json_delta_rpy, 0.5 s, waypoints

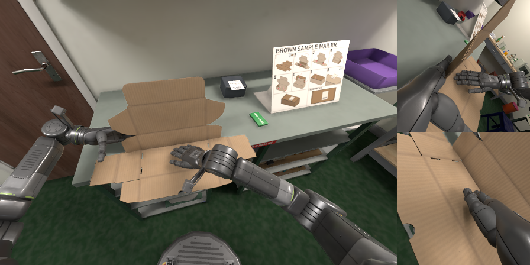R 371 54 827, 4 3 -100, 67 74 5, 29, tips 56 104 74, 27 144 97, 6 151 104, -17 142 100, -40 121 88. L 382 269 947, -57 -81 -16, -82 54 19, 96, tips 17 31 114, 27 -150 88, 4 -153 102, -18 -146 97, -38 -123 85. Base. Head 3 45. Camera 100 7 1357, 66 4 -75, 6 -100 0

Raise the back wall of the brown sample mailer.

{"right": {"position": {"x": -1.5, "y": -2.8, "z": -7.6}, "rotation": {"roll": -2.1, "pitch": 2.3, "yaw": -0.5}, "grip": 0.15, "thumb": {"thumb_x": 0.0, "thumb_y": 0.0, "thumb_z": 0.1}, "index": {"index_x": 0.1, "index_y": 0.0, "index_z": 0.0}, "middle": {"middle_x": -4.1, "middle_y": -10.7, "middle_z": 9.8}, "ring": {"ring_x": 0.0, "ring_y": 2.0, "ring_z": -3.0}, "little": {"little_x": -0.6, "little_y": 2.1, "little_z": -2.9}}, "left": {"position": {"x": -29.2, "y": 6.2, "z": -37.3}, "rotation": {"roll": 10.0, "pitch": -18.0, "yaw": -11.3}, "thumb": {"thumb_x": -0.1, "thumb_y": 0.1, "thumb_z": -0.1}, "index": {"index_x": 3.1, "index_y": 2.5, "index_z": 4.2}, "middle": {"middle_x": 0.6, "middle_y": 0.0, "middle_z": 0.2}, "ring": {"ring_x": -0.3, "ring_y": -1.7, "ring_z": -3.5}}, "base": {"forward": 0.2, "left": -0.2, "turn_left": 0.0}}
